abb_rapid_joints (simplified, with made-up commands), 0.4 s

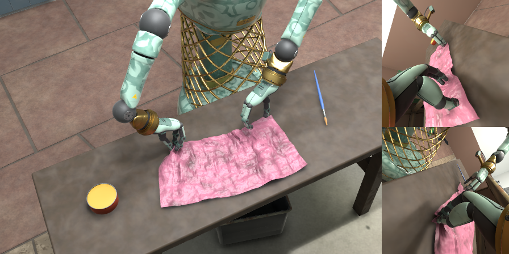R joints 109 31 -31 70 -124 75 9, 356 -346 481, 18 3 -98, -1 100 3, 0, tips 13 31 105, 18 41 105, 4 40 105. L joints 111 -14 37 83 -38 -1 -26, 395 -118 501, 18 -1 -98, -17 99 -4, 46, tips 13 -10 104, 18 -69 105, 3 -68 105. Torso joints 324. Camera 1089 -563 1432, -61 23 -76, 42 90 -7
T_ROB_R: MoveAbsJ [108.6,31.4,-30.8,70.5,-123.7,75.2,8.6], v10, fine, tool0;
T_ROB_R: g_MoveTo 0.0;
T_ROB_R: Set_thumb [12.6,31.0,105.0];
T_ROB_R: Set_index [17.8,41.2,105.2];
T_ROB_R: Set_middle [3.5,40.2,105.1];
T_ROB_L: MoveAbsJ [111.0,-14.2,37.2,82.7,-38.2,-1.2,-26.4], v10, fine, tool0;
T_ROB_L: g_MoveTo 46.4;
T_ROB_L: Set_thumb [12.6,-9.8,104.3];
T_ROB_L: Set_index [17.7,-69.0,105.2];
T_ROB_L: Set_middle [3.3,-68.4,104.9];
Set_torso [324.0];

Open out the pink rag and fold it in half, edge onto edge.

T_ROB_R: MoveAbsJ [108.5,31.4,-30.8,70.4,-123.7,75.2,8.6], v10, fine, tool0;
T_ROB_R: Set_thumb [18.3,68.5,83.1];
T_ROB_R: Set_index [14.6,17.2,91.5];
T_ROB_R: Set_middle [4.5,28.2,97.6];
T_ROB_L: MoveAbsJ [114.7,-13.8,33.6,89.7,-36.3,4.1,-24.6], v80, fine, tool0;
T_ROB_L: Set_thumb [13.1,-9.3,104.3];
T_ROB_L: Set_middle [3.2,-67.7,105.5];
